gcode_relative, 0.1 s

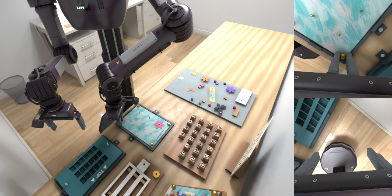R 502 -104 109, 0 0 -100, 0 -100 0, 110. L 423 85 26, 0 -1 -100, 99 -14 0, 14. Base. Camera 876 243 646, -69 -4 -72, 0 100 -5

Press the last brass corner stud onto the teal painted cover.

T2 G91 G1 X0.0 Y0.0 Z0.0 A0.0 B0.0 C0.0 S27.8
